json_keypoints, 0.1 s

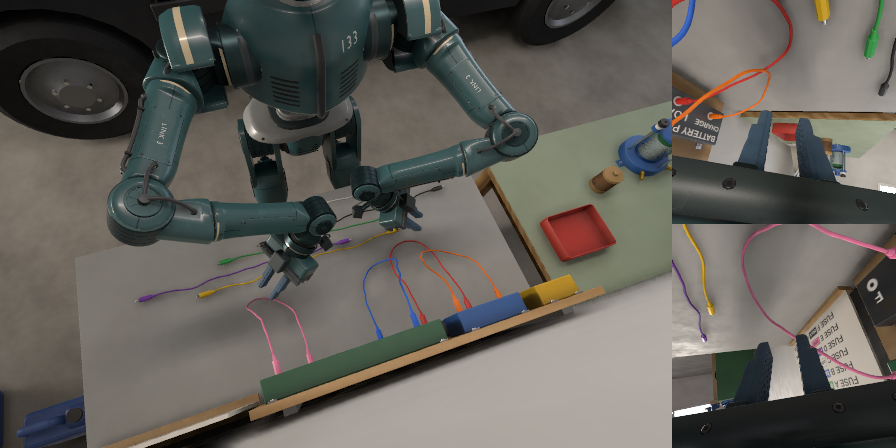R 434 -200 966, 34 -62 -71, 90 44 5, 25. L 367 190 926, 31 64 -70, -89 46 3, 25. Base. Camera 639 -160 1760, -36 17 -92, 31 95 5
{"right": {"points": [392.8, -125.6, 1050.9, 413.5, -209.6, 964.7, 454.2, -189.5, 966.9]}, "left": {"points": [329.3, 112.6, 1010.3, 346.8, 200.3, 927.1, 387.1, 179.2, 925.7]}, "base": [0.0, 0.0, 0.000]}

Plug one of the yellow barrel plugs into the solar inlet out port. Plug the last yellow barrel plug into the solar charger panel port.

{"right": {"points": [382.2, -164.6, 1025.6, 388.2, -251.5, 940.1, 431.6, -238.0, 941.4]}, "left": {"points": [327.6, 84.3, 998.1, 331.4, 173.6, 914.8, 374.6, 159.4, 914.0]}}
